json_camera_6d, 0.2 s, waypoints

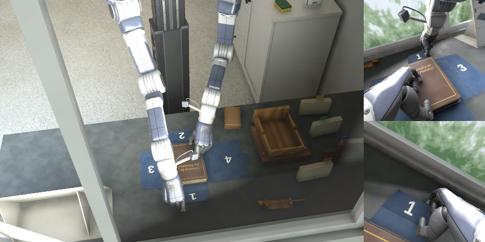R 4 295 1463, 20 50 84, 13 84 -53, 18, tips 17 24 107, 17 71 108, 6 43 75, -10 40 66, -21 39 60. L 35 122 1586, -40 66 64, -14 -73 67, 30, tips 16 -16 107, 16 -78 107, 6 -43 74, -10 -40 66, -21 -39 59. Base. Camera 1285, -3 -67 -74
{"right": {"position": [0.004, 0.295, 1.463], "rotation": [0.970, -0.221, -0.104, 0.134, 0.838, -0.530], "gripper": 0.018, "thumb": [0.017, 0.024, 0.107], "index": [0.017, 0.071, 0.108], "middle": [0.006, 0.043, 0.075], "ring": [-0.010, 0.040, 0.066], "little": [-0.021, 0.039, 0.060]}, "left": {"position": [0.035, 0.122, 1.586], "rotation": [-0.904, -0.177, -0.388, -0.142, -0.732, 0.666], "gripper": 0.030, "thumb": [0.016, -0.016, 0.107], "index": [0.016, -0.078, 0.107], "middle": [0.006, -0.043, 0.074], "ring": [-0.010, -0.040, 0.066], "little": [-0.021, -0.039, 0.059]}, "base": [0.000, 0.000, 0.000]}

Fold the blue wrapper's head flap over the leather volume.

{"right": {"position": [0.003, 0.283, 1.460], "rotation": [0.970, -0.221, -0.104, 0.135, 0.839, -0.527], "gripper": 0.018, "thumb": [0.017, 0.024, 0.107], "index": [0.017, 0.070, 0.107], "middle": [0.006, 0.043, 0.075], "ring": [-0.010, 0.040, 0.067], "little": [-0.021, 0.039, 0.060]}, "left": {"position": [0.036, 0.124, 1.590], "rotation": [-0.907, -0.177, -0.383, -0.140, -0.731, 0.668], "gripper": 0.030, "thumb": [0.014, -0.015, 0.105], "index": [0.015, -0.077, 0.107], "middle": [0.006, -0.043, 0.074], "ring": [-0.010, -0.040, 0.067], "little": [-0.020, -0.039, 0.059]}, "base": [0.000, 0.000, 0.000]}
